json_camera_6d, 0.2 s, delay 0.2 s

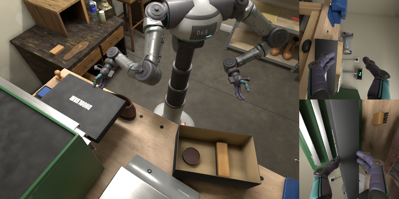R -238 -55 815, -46 87 -18, 17 28 94, 26, tips 0 -19 95, 8 19 97, -8 19 97. L 422 -24 809, 14 84 -53, 1 -53 -84, 50, tips 0 31 96, 8 -31 97, -8 -30 97. Camera 1705, 1 -57 -82
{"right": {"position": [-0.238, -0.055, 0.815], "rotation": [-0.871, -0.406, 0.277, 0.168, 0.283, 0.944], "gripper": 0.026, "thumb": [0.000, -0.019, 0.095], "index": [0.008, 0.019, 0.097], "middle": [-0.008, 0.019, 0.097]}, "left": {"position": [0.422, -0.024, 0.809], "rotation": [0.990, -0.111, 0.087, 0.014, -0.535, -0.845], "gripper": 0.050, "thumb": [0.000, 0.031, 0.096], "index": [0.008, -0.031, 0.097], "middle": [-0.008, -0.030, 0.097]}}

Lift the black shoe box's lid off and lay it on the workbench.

{"right": {"position": [-0.321, -0.099, 0.831], "rotation": [-0.868, -0.409, 0.280, 0.193, 0.242, 0.951], "gripper": 0.012, "thumb": [0.000, 0.006, 0.084], "index": [0.008, -0.005, 0.087], "middle": [-0.008, -0.005, 0.086]}, "left": {"position": [0.422, -0.024, 0.809], "rotation": [0.990, -0.111, 0.088, 0.015, -0.535, -0.844], "gripper": 0.051, "thumb": [0.000, 0.031, 0.096], "index": [0.008, -0.031, 0.097], "middle": [-0.008, -0.030, 0.097]}}
